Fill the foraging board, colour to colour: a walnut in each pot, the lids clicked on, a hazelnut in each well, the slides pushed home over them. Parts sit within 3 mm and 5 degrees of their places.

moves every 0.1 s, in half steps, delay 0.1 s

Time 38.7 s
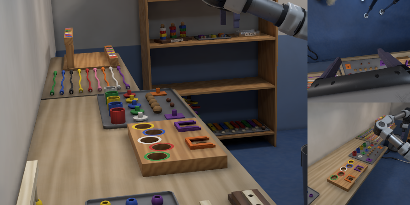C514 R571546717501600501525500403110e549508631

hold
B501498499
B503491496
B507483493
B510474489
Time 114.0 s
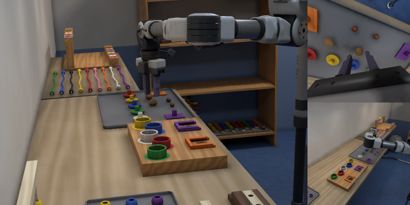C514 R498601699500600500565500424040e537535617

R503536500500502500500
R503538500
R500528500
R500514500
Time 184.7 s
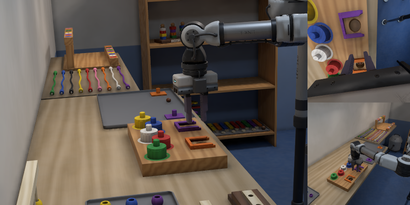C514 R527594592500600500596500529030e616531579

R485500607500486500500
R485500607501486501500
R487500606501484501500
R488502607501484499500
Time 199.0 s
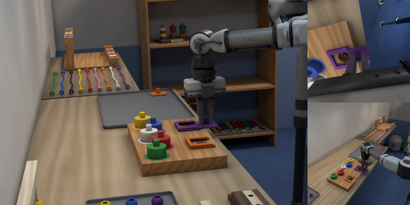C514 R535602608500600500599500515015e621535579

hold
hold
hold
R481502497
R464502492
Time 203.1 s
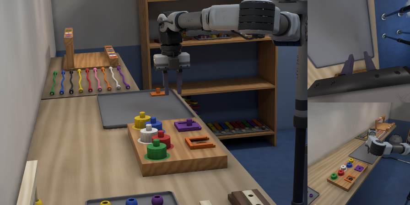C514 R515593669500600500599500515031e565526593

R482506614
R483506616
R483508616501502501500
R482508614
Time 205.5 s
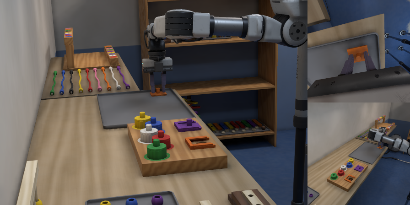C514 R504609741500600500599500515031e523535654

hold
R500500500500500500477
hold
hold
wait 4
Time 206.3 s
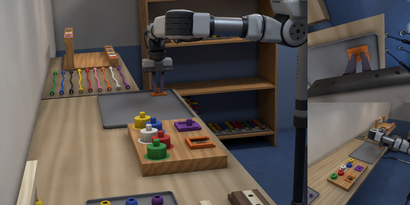C514 R504609741500600500599500515015e523535654

hold
R501486499
R501460496
R507446474
R516448437
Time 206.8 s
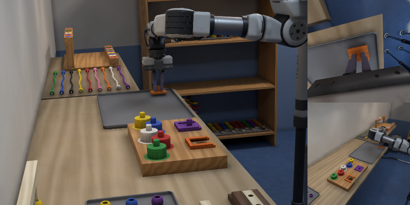C514 R505604740500600500599501515015e524531651

R522462405
R527478391
R530488388
R530492388
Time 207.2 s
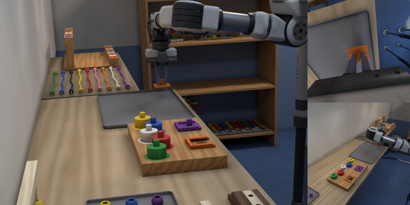C514 R510597720499600500599501515015e532526630

R528490386500500497500
R528490386e570500399
R528490386
R529490389
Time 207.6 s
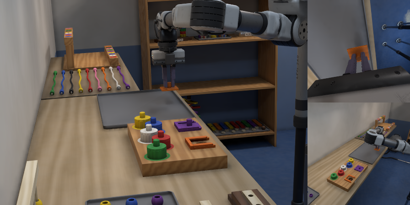C514 R516595696500600500599500515015e547526608

R529490389
R530490388
R528490386
R527490388
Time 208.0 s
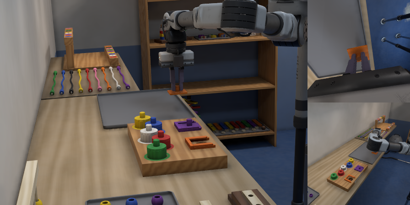C514 R522592672500600500599500515015e568525591

R529490389
R530492388
R530490388
R529490389
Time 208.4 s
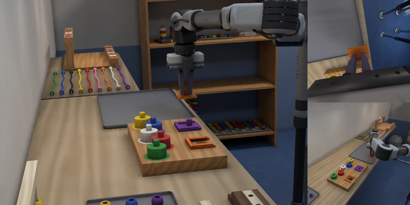C514 R528590649499600500599501515015e593526582

R529490389
R529490389
R527492388e589516496
R527494388
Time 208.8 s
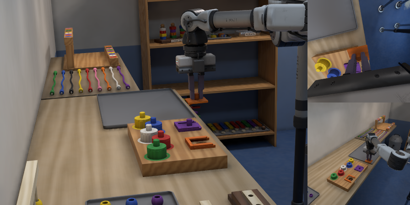C514 R534588625499600500599501515015e615529579

R528498386500498497500
R530502388
R530506388
R529510389
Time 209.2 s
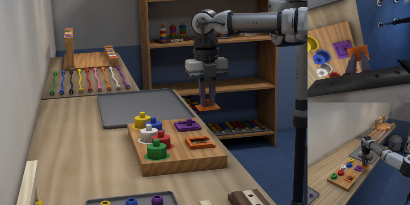C514 R540588601500600501599500516015e629532581

R527514391
R526520395
R523526414
R515534441
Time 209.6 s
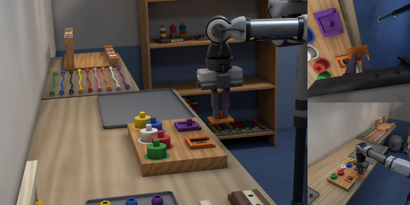C514 R545592578500600501599500516015e636535582

R508530467
R502516489
hold
hold
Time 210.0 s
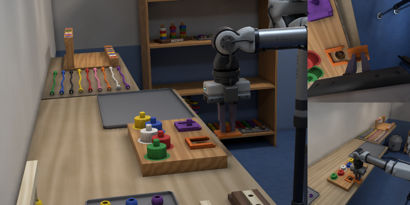C514 R547597572500600500599500516015e637537582

hold
R497516497500502500500
R493530496
R490530496
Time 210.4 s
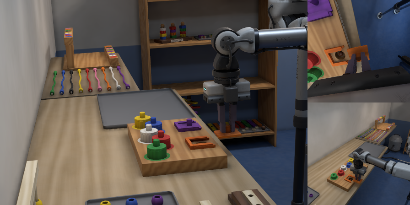C514 R547599572500600500599500515015e636539582

R489518498
R486508498
R480504498
R476504497
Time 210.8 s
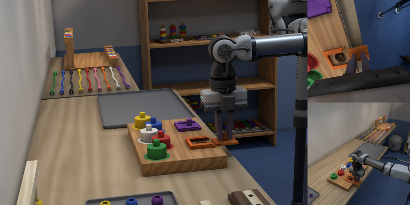C514 R544602571500600500599500515015e633540581

R473504497
hold
R493502499
hold
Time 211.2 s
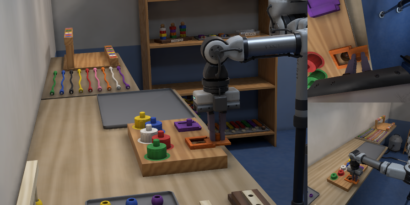C514 R540602571500600500599500515015e630540580

hold
R481502497
R466502494
R458502493
R463502494
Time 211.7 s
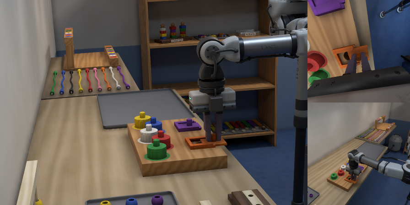C514 R535602570500600500599500515015e624540579

R471500496
R479500497
hold
R496500499
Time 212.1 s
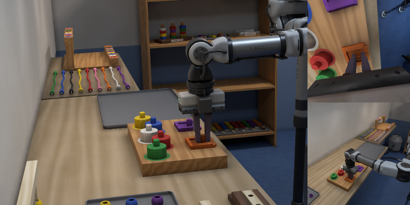C514 R530602569501600500599499515015e619540578

hold
hold
R500500500500500500500
hold
hold
hold
R499500499500500500516
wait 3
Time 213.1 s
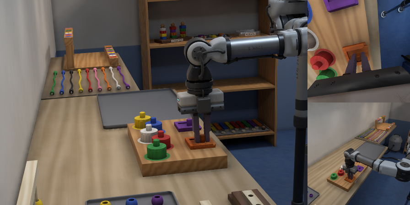C514 R530602569501600500599499515015e619540578

hold
hold
hold
hold
R500492500
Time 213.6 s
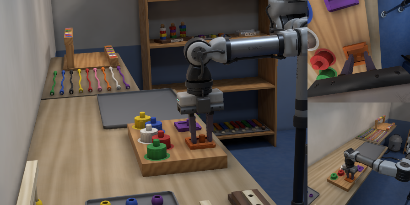C514 R530602569501600500599499515031e619540578

R499472501500500503500
R500448500
R508424499
R521416503
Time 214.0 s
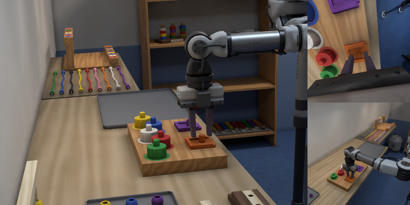C514 R530594569500600500599500515031e620535579

R537420506
R546434509
R542450507
R530468505
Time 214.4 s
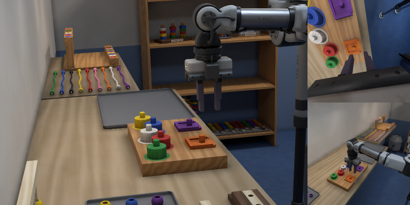C514 R538578570500600500599500515031e628528581

R514486502
hold
hold
hold
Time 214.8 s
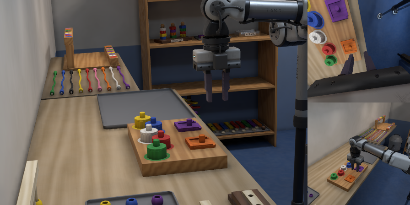C514 R540576571500600500599500515031e630527582

hold
hold
hold
hold
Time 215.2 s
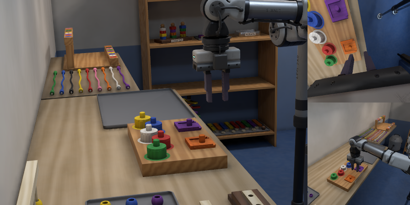C514 R540576571500600500599500515031e630527582

hold
hold
hold
hold
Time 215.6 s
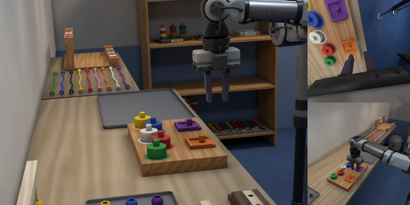C514 R540576571500600500599500515031e630527582

done
